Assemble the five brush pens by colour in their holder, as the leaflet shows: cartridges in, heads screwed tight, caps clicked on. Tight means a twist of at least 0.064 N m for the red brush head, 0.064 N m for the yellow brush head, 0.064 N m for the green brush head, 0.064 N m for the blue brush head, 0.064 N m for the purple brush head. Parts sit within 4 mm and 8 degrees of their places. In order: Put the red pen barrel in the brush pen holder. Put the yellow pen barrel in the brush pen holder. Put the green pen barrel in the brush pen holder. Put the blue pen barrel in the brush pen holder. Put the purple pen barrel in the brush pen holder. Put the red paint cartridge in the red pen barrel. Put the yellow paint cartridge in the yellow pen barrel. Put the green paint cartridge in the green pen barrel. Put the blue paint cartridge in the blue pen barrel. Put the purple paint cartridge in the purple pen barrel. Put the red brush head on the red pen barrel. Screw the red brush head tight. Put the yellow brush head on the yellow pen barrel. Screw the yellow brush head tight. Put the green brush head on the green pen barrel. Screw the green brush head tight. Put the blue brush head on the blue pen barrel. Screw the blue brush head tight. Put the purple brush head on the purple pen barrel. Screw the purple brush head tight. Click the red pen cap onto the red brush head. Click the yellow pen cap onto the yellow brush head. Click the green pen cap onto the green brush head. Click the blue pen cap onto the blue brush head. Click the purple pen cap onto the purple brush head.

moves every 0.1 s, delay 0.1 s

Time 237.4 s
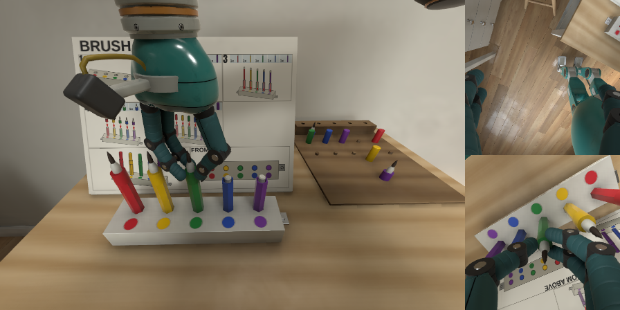C536 R487537291501600500413501549008t500486644i512511646m488512646e558483309 L397465237499600500592501540126t500575645i512426647m488426647e395416163 E476537

hold
Ri500492496m500488495
hold
R500501500500503500500
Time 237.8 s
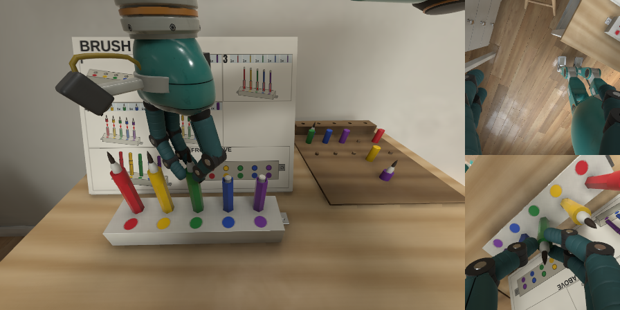C536 R487538291501600500421501561008t500487644i512510646m488513646e558484309 L398465237499600500592501540126t500575645i512426647m488426647e395416163 E476537

R500500500500513500500e500498500
R500500500500523500500
R500501501501528500500
R500501501501528500500
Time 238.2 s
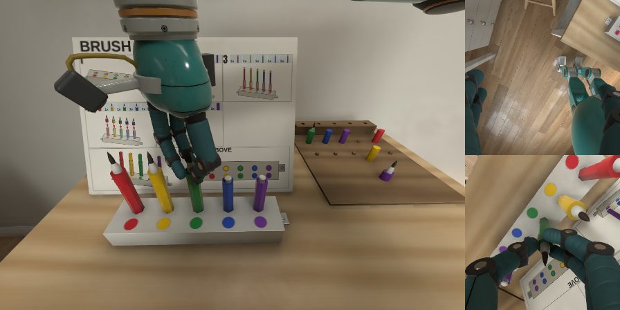C536 R486538291501600500436501577007t500487644i512508645m488514646e558484309 L398465237499600500592501540126t500575645i512426647m488426647e395416163 E476537

R501500501500518500500i500495499m500486495
R501500501i500497499m500485494
R501500501500502500500
hold
